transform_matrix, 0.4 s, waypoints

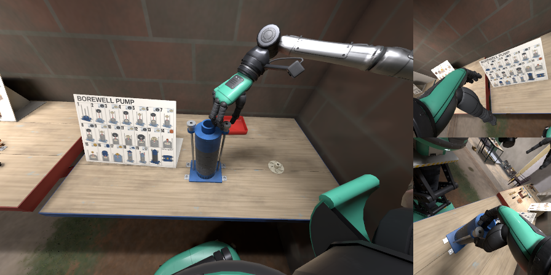R 411 -208 1036, -2 0 -100, -18 98 0, 30, tips 15 24 125, 24 69 125, 6 69 125, -10 41 63, -22 40 56. L 426 246 1210, 0 0 -100, -100 0 0, 96, tips 15 12 123, 21 -106 124, 4 -106 125, -13 -107 122, -28 -104 102. Base. Head -20 40. Camera 129 -30 1308, 64 -26 -72, -34 -94 4
right matrix: -0.984 -0.175 -0.022 0.411 -0.175 0.984 -0.002 -0.208 0.022 0.002 -1.000 1.036; gripper: 0.030; thumb: 0.015 0.024 0.125; index: 0.024 0.069 0.125; middle: 0.006 0.069 0.125; ring: -0.010 0.041 0.063; little: -0.022 0.040 0.056
left matrix: 0.001 -1.000 0.003 0.426 -1.000 -0.001 0.002 0.246 -0.002 -0.003 -1.000 1.210; gripper: 0.096; thumb: 0.015 0.012 0.123; index: 0.021 -0.106 0.124; middle: 0.004 -0.106 0.125; ring: -0.013 -0.107 0.122; little: -0.028 -0.104 0.102
base: 0.000 0.000 0.000
head: -0.349 0.699

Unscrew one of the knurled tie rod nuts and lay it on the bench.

right matrix: -0.755 0.655 -0.018 0.410 0.655 0.755 0.011 -0.207 0.020 -0.004 -1.000 1.036; thumb: 0.015 0.025 0.125; index: 0.023 0.069 0.125; ring: -0.010 0.040 0.066; little: -0.021 0.039 0.060
left matrix: 0.001 -1.000 0.004 0.426 -1.000 -0.001 0.002 0.247 -0.002 -0.004 -1.000 1.210
